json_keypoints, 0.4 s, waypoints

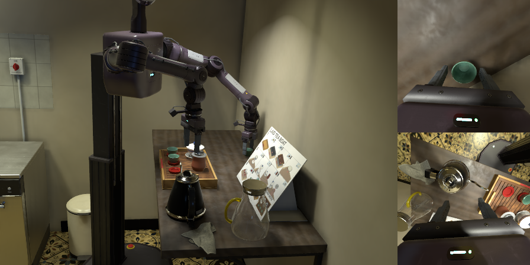R 399 -224 1115, 0 -1 -100, -75 66 0, 69. L 521 460 880, 0 0 -100, 26 96 0, 76. Base. Camera 828 -1590 1640, -27 91 -31, 95 30 6
{"right": {"points": [399.1, -223.5, 1234.8, 432.8, -253.7, 1115.0, 365.4, -194.9, 1114.7]}, "left": {"points": [520.6, 459.7, 1000.1, 533.3, 506.3, 880.2, 508.1, 413.8, 879.9]}, "base": [0.0, 0.0, 0.000]}

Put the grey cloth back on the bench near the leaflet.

{"right": {"points": [399.5, -223.6, 1234.8, 433.1, -253.6, 1114.9, 365.8, -194.9, 1114.7]}, "left": {"points": [520.8, 459.5, 1000.8, 529.8, 492.1, 880.9, 512.2, 427.5, 880.7]}, "base": [0.1, 0.0, 0.000]}
